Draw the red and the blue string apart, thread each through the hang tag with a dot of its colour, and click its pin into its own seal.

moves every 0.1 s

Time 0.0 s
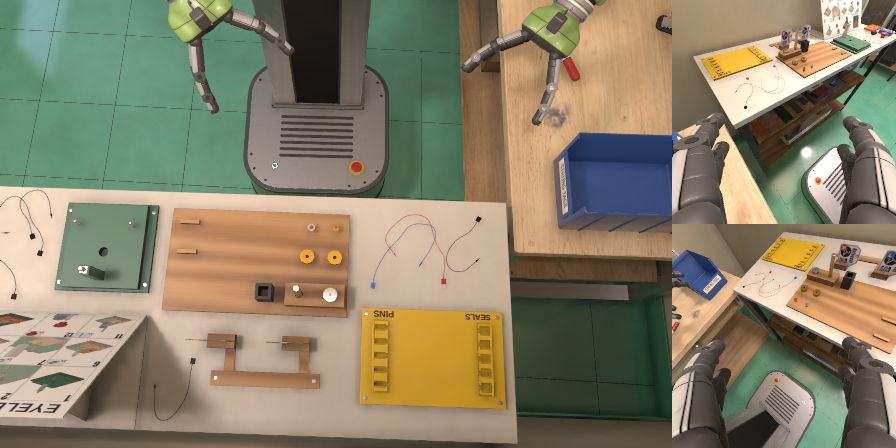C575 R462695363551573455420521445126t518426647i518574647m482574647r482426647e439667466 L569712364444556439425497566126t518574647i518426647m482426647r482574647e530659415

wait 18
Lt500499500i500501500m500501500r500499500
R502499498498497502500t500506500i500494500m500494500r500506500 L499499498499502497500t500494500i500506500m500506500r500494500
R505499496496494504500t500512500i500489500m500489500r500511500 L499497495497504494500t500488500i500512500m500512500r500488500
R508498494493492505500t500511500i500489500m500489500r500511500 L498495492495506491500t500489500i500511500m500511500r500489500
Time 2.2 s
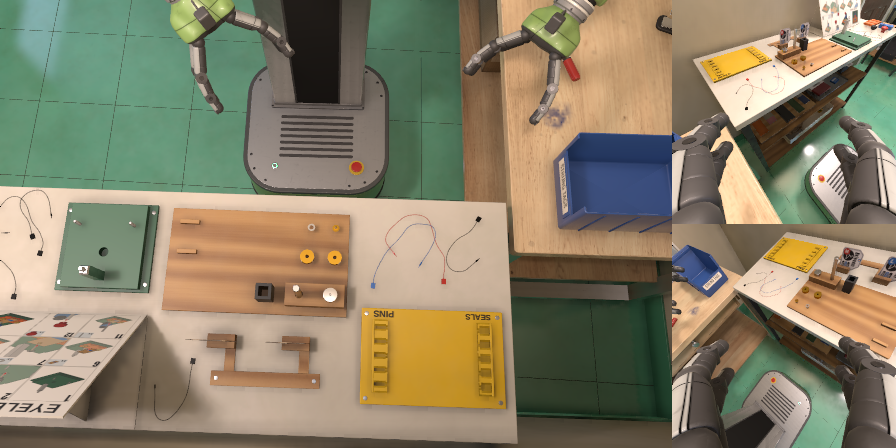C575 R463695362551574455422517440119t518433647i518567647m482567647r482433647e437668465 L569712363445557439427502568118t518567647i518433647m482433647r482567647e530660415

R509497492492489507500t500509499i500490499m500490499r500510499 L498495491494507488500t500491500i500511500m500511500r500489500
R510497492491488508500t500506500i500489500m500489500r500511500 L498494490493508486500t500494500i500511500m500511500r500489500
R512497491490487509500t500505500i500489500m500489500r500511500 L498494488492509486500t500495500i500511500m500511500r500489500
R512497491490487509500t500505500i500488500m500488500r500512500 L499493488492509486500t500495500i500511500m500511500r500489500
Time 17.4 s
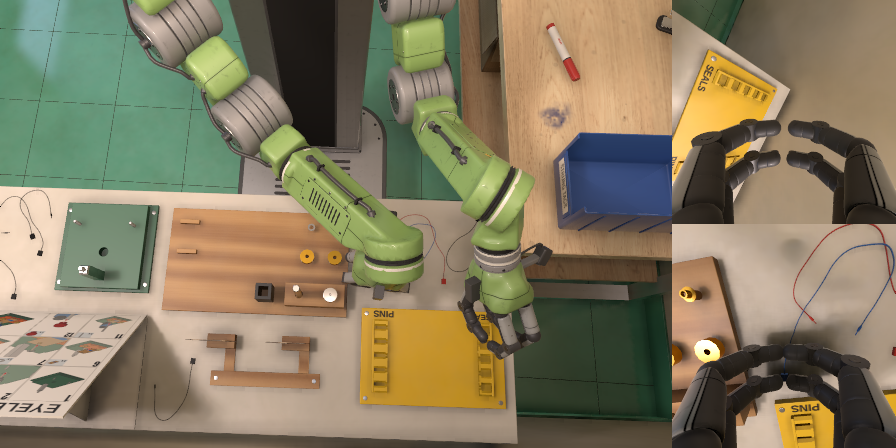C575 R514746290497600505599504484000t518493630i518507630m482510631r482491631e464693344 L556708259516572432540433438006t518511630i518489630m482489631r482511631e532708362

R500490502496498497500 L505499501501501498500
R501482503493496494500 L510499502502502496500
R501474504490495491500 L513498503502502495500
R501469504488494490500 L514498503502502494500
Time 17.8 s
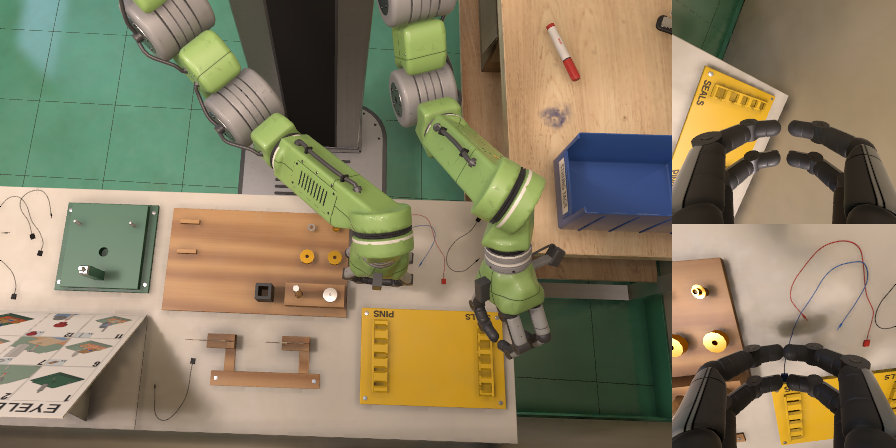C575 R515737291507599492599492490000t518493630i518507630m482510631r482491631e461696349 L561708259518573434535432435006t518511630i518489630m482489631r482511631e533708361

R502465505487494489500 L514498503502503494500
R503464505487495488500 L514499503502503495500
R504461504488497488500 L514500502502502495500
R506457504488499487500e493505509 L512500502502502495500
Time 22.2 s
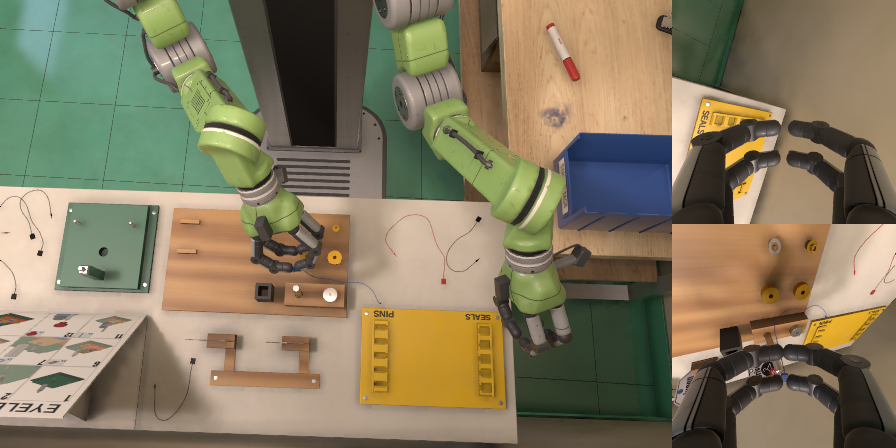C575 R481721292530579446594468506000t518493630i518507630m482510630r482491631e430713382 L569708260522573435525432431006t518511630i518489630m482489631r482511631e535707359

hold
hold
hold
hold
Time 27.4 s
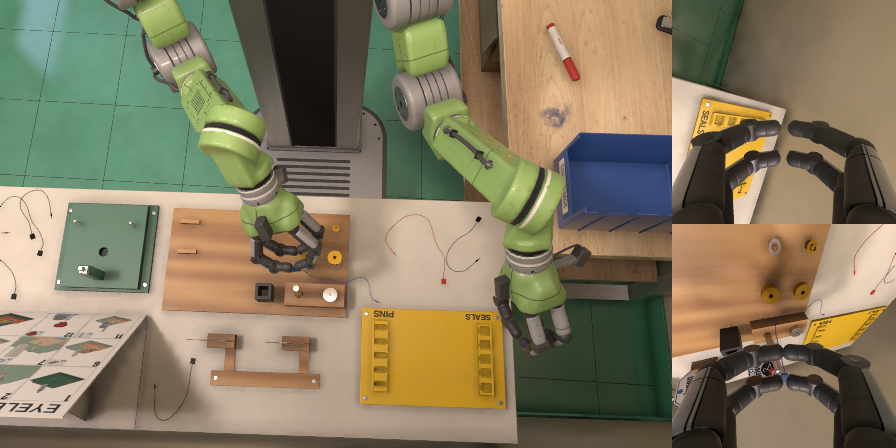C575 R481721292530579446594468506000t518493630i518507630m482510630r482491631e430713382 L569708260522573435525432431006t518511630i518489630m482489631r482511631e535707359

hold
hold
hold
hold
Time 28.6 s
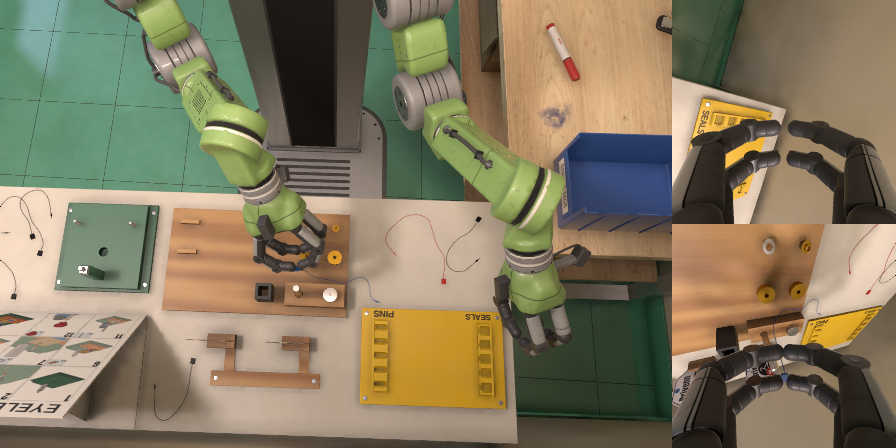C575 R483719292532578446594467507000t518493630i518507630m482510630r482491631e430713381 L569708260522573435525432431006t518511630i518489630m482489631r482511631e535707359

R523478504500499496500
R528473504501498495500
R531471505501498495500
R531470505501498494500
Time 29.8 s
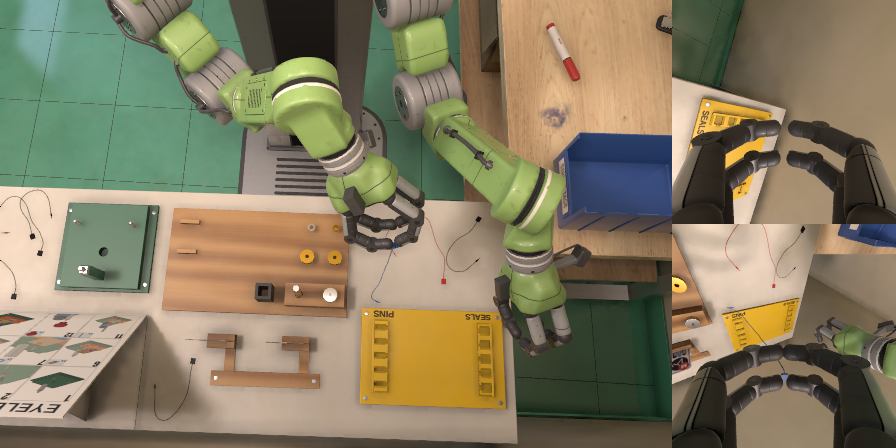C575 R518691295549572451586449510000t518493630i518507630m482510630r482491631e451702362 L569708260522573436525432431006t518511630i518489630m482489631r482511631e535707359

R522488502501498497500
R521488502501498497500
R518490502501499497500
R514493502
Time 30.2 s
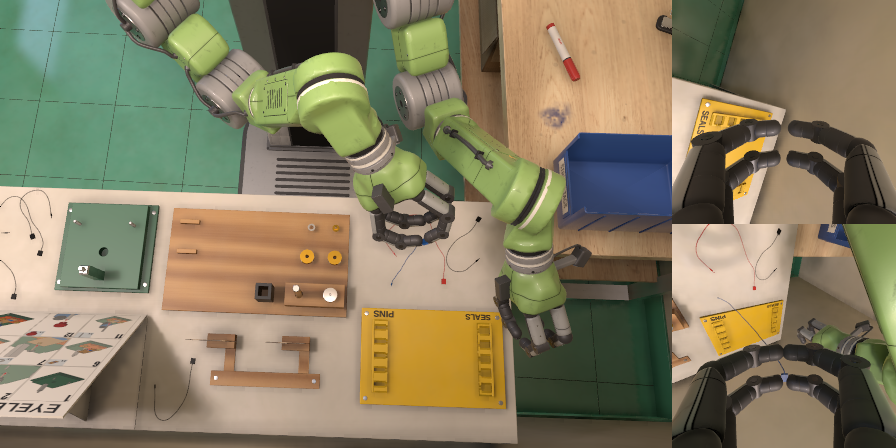C575 R529686295553571453583446511000t518493630i518507630m482510630r482491631e457699358 L569708260522573436525432431006t518511630i518489630m482489631r482511631e535707359

R511497501
R510498501500499499500
hold
R500499501500500499500
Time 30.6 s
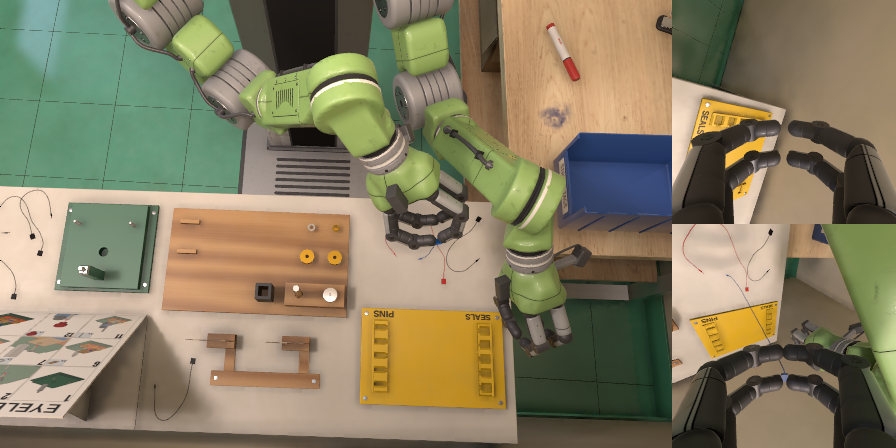C575 R533685295553571454583445511000t518493630i518507630m482510630r482491631e459698357 L569708260522573435525432431006t518511630i518489630m482489631r482511631e535707359

hold
hold
hold
hold
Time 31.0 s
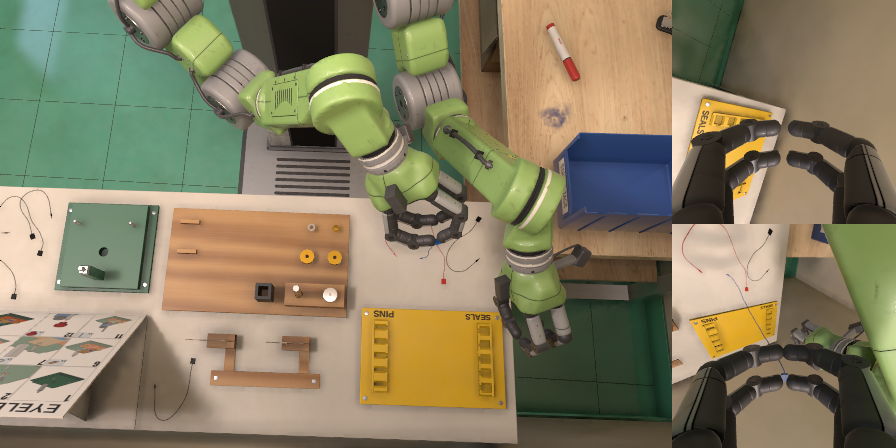C575 R532685295554571454582445511000t518493630i518507630m482510630r482491631e459698358 L569708260522573435525432431006t518511630i518489630m482489631r482511631e535707359

hold
hold
hold
hold
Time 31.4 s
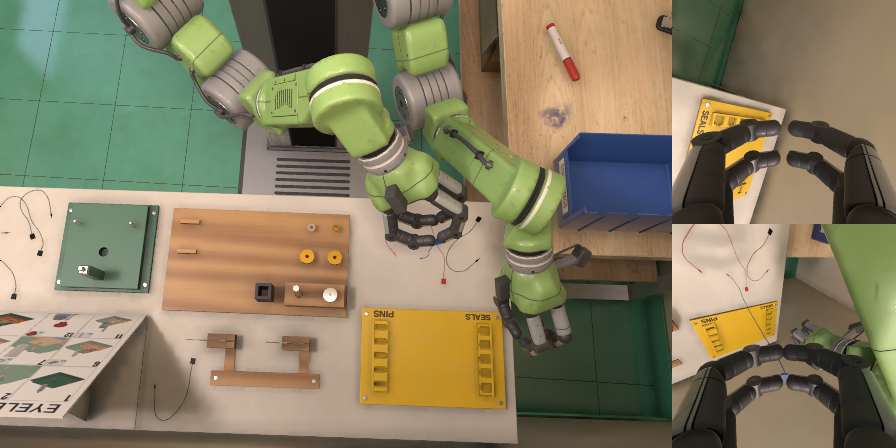C575 R532685295554571454582445511000t518493630i518507630m482510630r482491631e459698358 L569708260522573435525432431006t518511630i518489630m482489631r482511631e535707359

hold
hold
hold
hold
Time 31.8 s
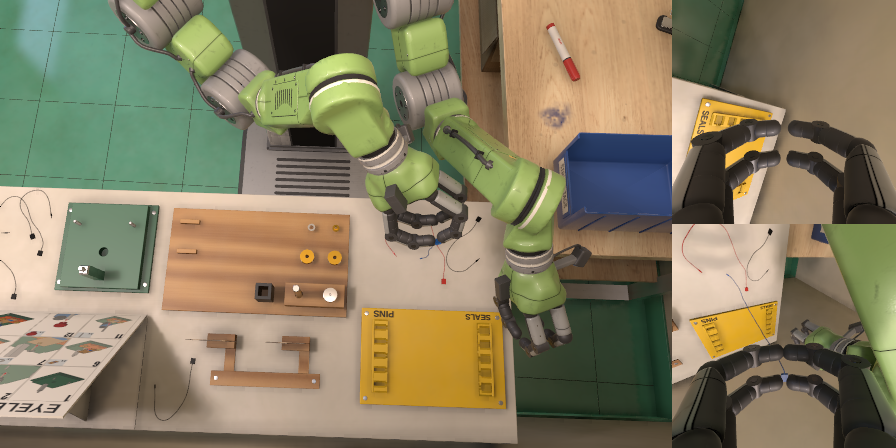C575 R532685295554571454582445511000t518493630i518507630m482510630r482491631e459698358 L569708260522573435525432431006t518511630i518489630m482489631r482511631e535707359

hold
hold
R492500498499500501500
R485501495499501501500
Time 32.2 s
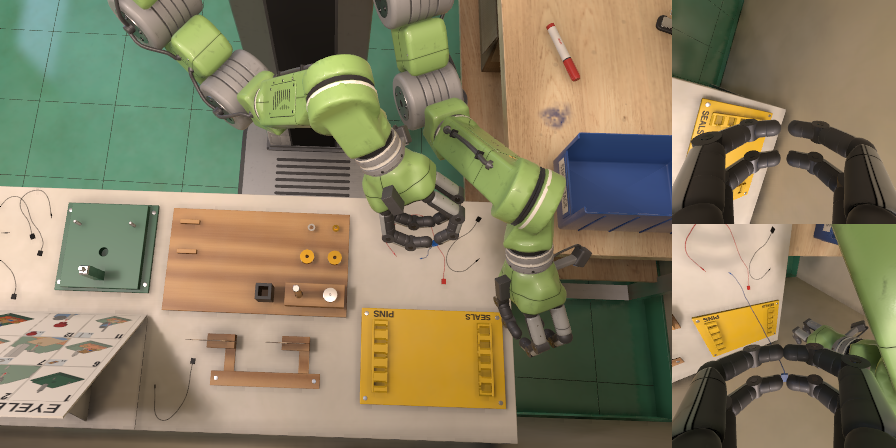C575 R530686294553571453583445511000t518493630i518507630m482510630r482491631e458698358 L569708260522573435525432431006t518511630i518489630m482489631r482511631e535707359

R481501493498501502500
R480502492498501502500
R480503493498501502500
R478506495498502503500
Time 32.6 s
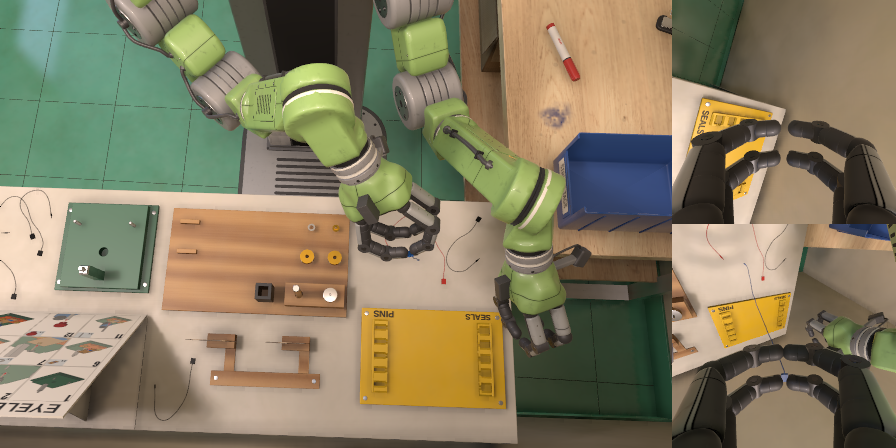C575 R522687291550571450585448511000t518493630i518507630m482510630r482491631e454699358 L569708260522573435525432431006t518511630i518489630m482489631r482511631e535707359

R476511496498502503500
R474515497498501503500
R474517498499501504500
R473518499499502504500
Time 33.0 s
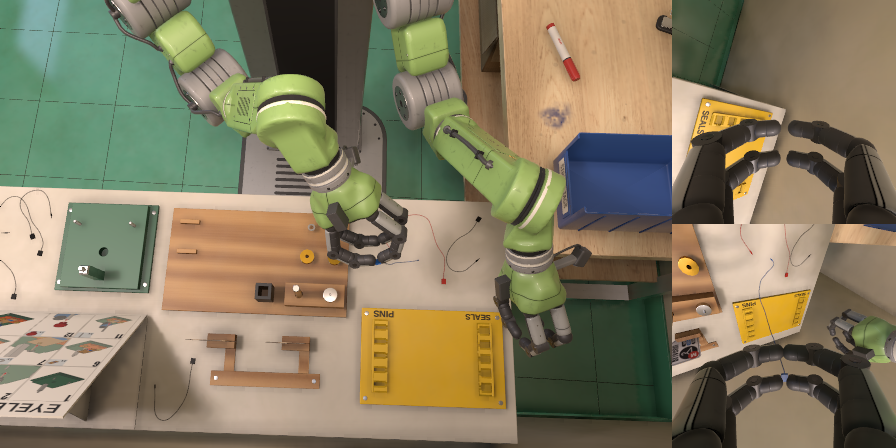C575 R511694289545572448588453511000t518493630i518507630m482510630r482491631e448703362 L569708260522573435525432431006t518511630i518489630m482489631r482511631e535707359

R473519500499502504500
R473521501499501504500
R473523502500501504500
R473523503500502504500
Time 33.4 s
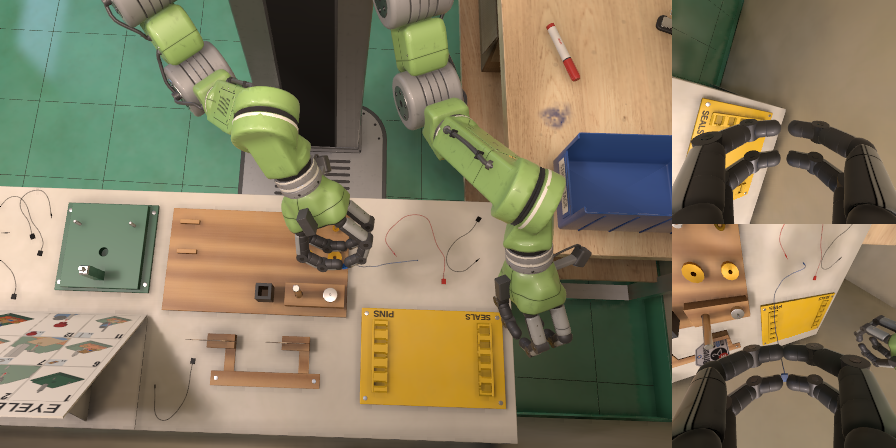C575 R499703289540575447590458509000t518493630i518507630m482510630r482491631e440707368 L569708260522573435525432431006t518511630i518489630m482489631r482511631e535707359

R473524503499502504500
R474524504499501504500
R476522503500501504500
R479519503500501503500
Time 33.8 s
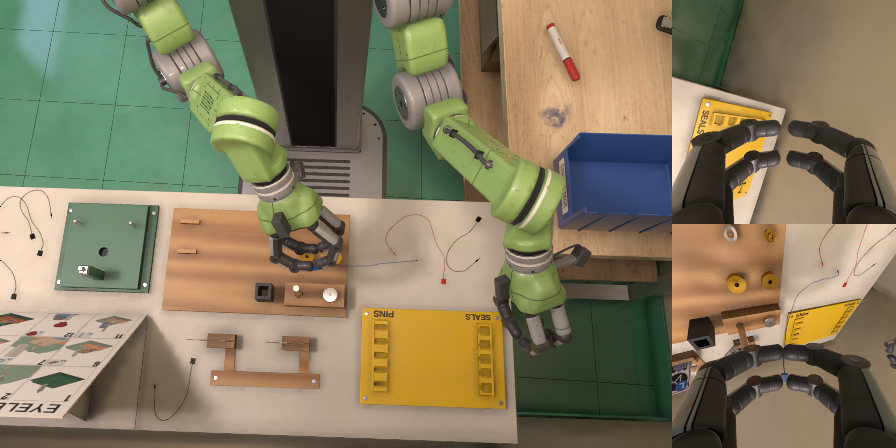C575 R488714291535576446593463508000t518493630i518507630m482510630r482491631e434711376 L569708260522573435525432431006t518511630i518489630m482489631r482511631e535707359

R482517502500501503500
R485515502501501503500
R488513502501501503500
R489512502
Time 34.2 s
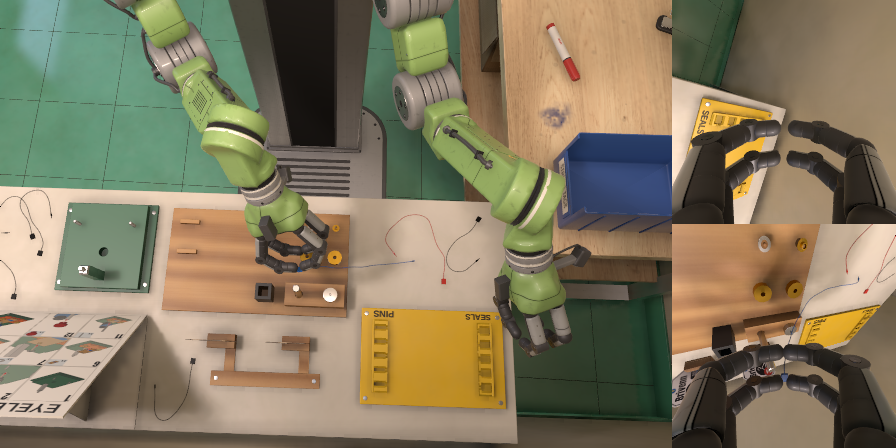C575 R482720291531578446594467507000t518493630i518507630m482510630r482491631e430712381 L569708260522573435525432431006t518511630i518489630m482489631r482511631e535707359

R493507502500501501500
hold
hold
hold
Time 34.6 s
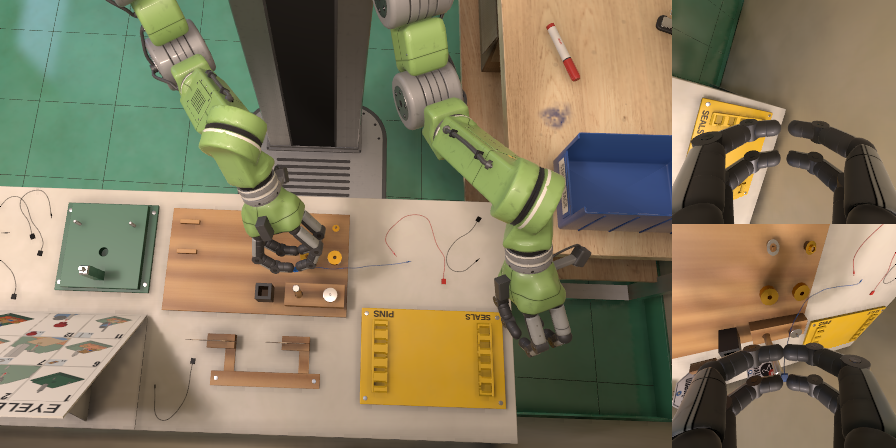C575 R481721292530579446594467506000t518493630i518507630m482510630r482491631e429712383 L569708260522573435525432431006t518511630i518489630m482489631r482511631e535707359

hold
hold
hold
hold
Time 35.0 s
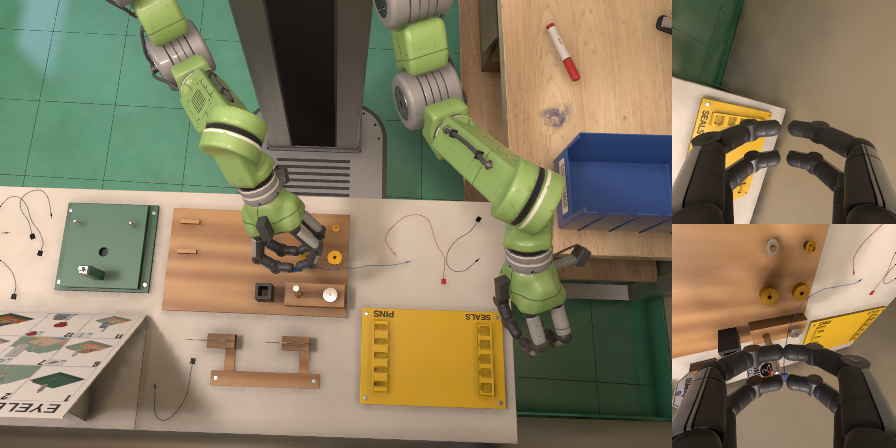C575 R481721292530579446594467506000t518493630i518507630m482510630r482491631e429712382 L569708260522573435525432431006t518511630i518489630m482489631r482511631e535707359

hold
hold
hold
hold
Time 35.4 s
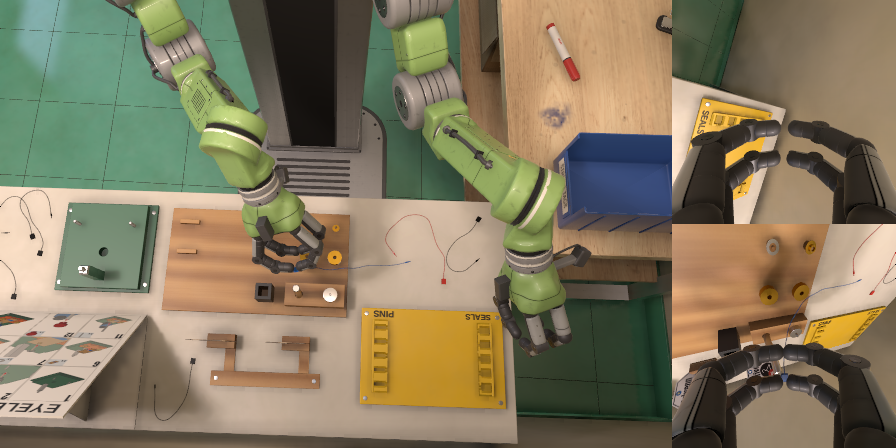C575 R481721292530579446594467506000t518493630i518507630m482510630r482491631e429712382 L569708260522573435525432431006t518511630i518489630m482489631r482511631e535707359

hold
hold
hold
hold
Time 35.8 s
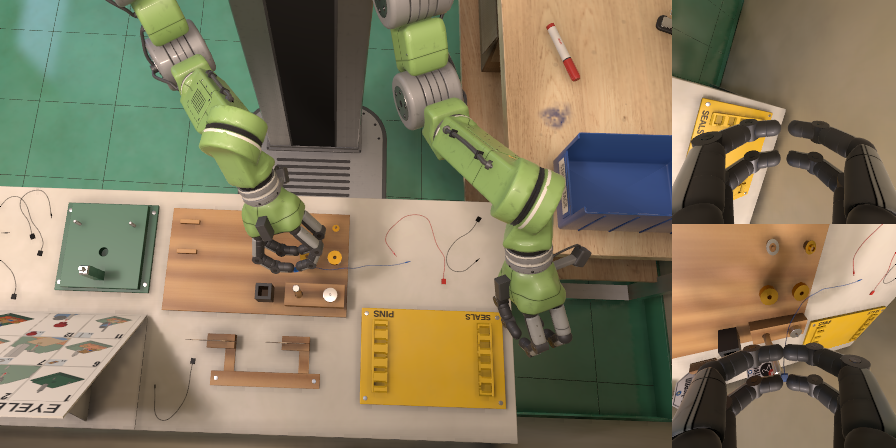C575 R481721292530579446594467506000t518493630i518507630m482510630r482491631e429712382 L569708260522573435525432431006t518511630i518489630m482489631r482511631e535707359

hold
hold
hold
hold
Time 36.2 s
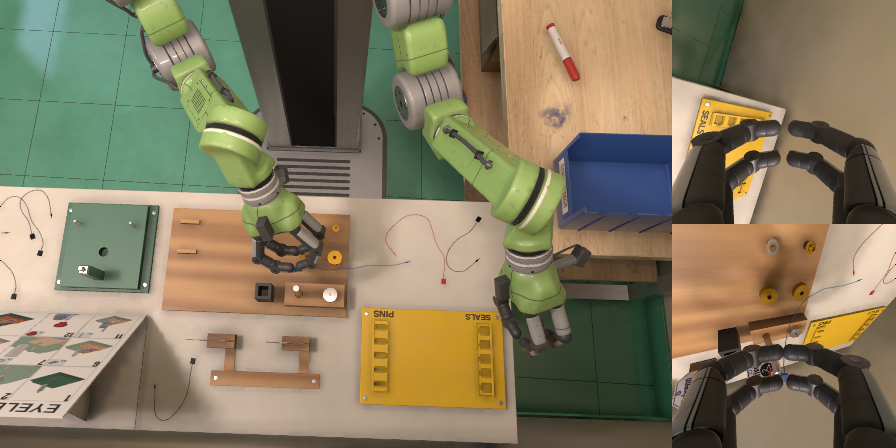C575 R481721292530579446594467506000t518493630i518507630m482510630r482491631e429712382 L569708260522573435525432431006t518511630i518489630m482489631r482511631e535707359

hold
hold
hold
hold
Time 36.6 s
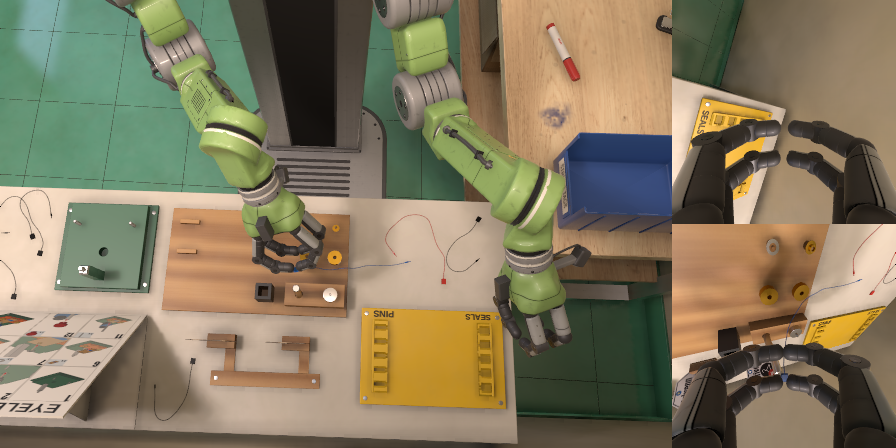C575 R481721292530579446594467506000t518493630i518507630m482510630r482491631e429712382 L569708260522573435525432431006t518511630i518489630m482489631r482511631e535707359

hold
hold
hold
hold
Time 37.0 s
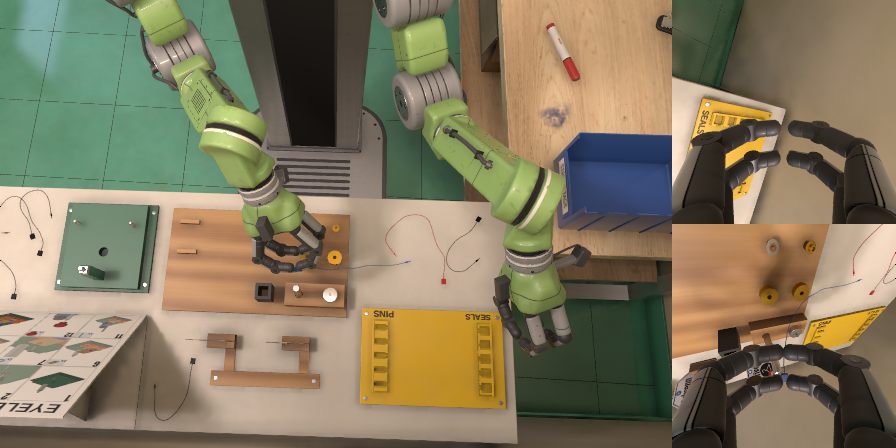C575 R481721292530579446594467506000t518493630i518507630m482510630r482491631e429712382 L569708260522573435525432431006t518511630i518489630m482489631r482511631e535707359

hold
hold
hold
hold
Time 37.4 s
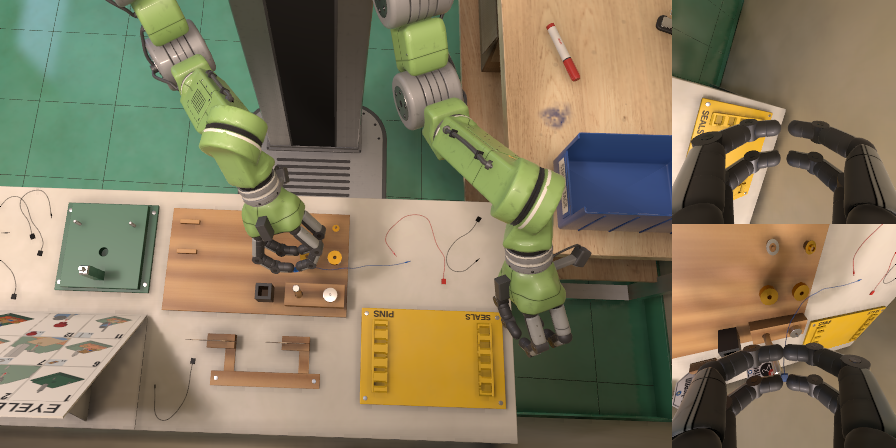C575 R481721292530579446594467506000t518493630i518507630m482510630r482491631e429712382 L569708260522573435525432431006t518511630i518489630m482489631r482511631e535707359

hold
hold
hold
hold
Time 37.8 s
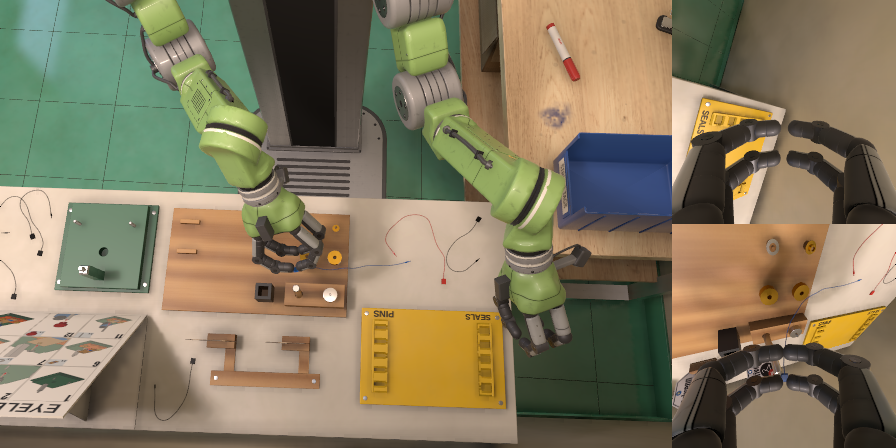C575 R481721292530579446594467506000t518493630i518507630m482510630r482491631e429712382 L569708260522573435525432431006t518511630i518489630m482489631r482511631e535707359

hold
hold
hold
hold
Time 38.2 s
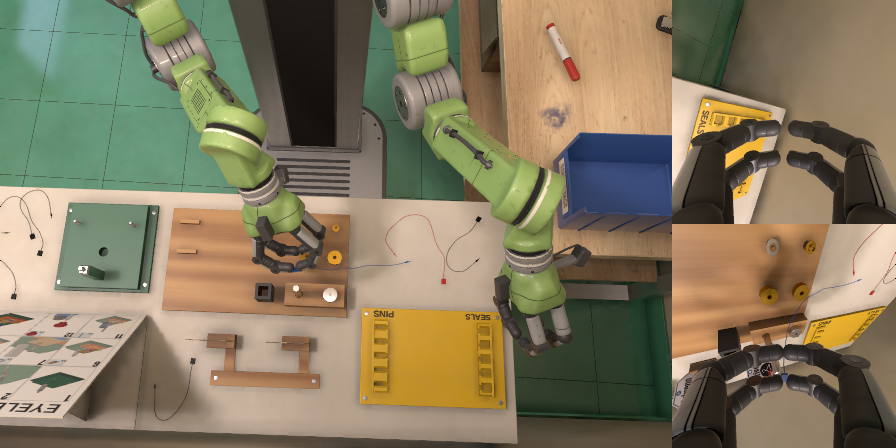C575 R481721292530579446594467506000t518493630i518507630m482510630r482491631e429712382 L569708260522573435525432431006t518511630i518489630m482489631r482511631e535707359

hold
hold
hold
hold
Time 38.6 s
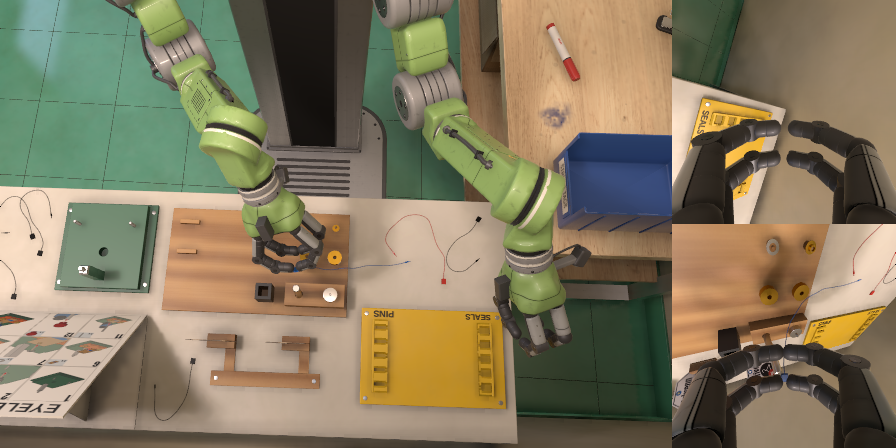C575 R481721292530579446594467506000t518493630i518507630m482510630r482491631e429712382 L569708260522573435525432431006t518511630i518489630m482489631r482511631e535707359

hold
L493502506503500501500
L486506511507501502500
L478510516510502504500
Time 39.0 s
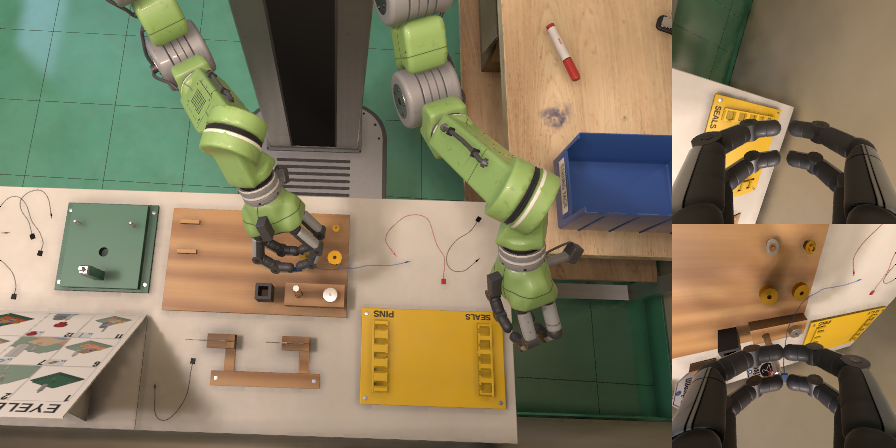C575 R481721292530579446594467506000t518493630i518507630m482510630r482491631e429712382 L565710263520578440526437427006t518511630i518489630m482489631r482511631e534706360

L471513520513502505500
L467516523516502506500
L466517524517502507500
L466517524517502507500
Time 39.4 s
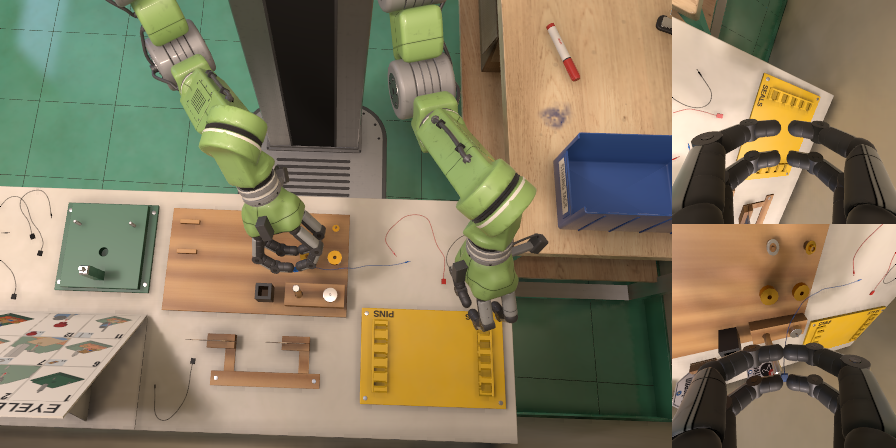C575 R481721292530579446594467506000t518493630i518507630m482510630r482491631e429712382 L553716272513589457528455415006t518511630i518489630m482489631r482511631e532703362

L466517524517503507500
L466517524517503507500
L466517524518503507500
L467518523518503507500
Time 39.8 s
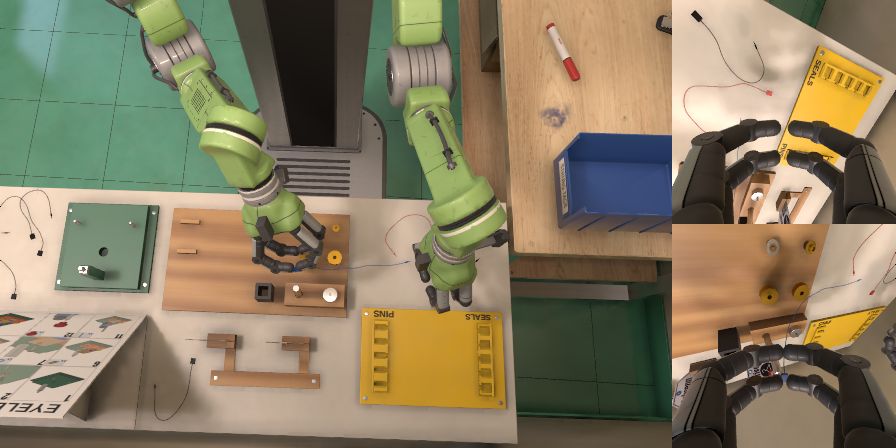C575 R481721292530579446594467506000t518493630i518507630m482510630r482491631e429712382 L538724283503598480527480406006t518511630i518489630m482489631r482511631e530698364

Re500501500 L470519521516502507500e497479504
L475520518511501505500e497485507
Re501502498 L480522515507501503500e498495510
L484525512
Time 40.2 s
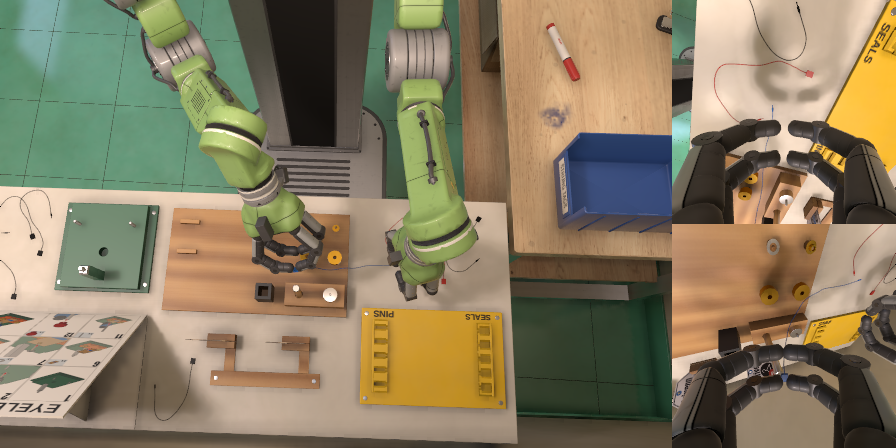C575 R481722292530579446594467506000t518493630i518507630m482510630r482491631e430713382 L526735292496600499526500403006t518511630i518489630m482489631r482511631e528692367

L488526510
L491523508
L493517506
L496509503
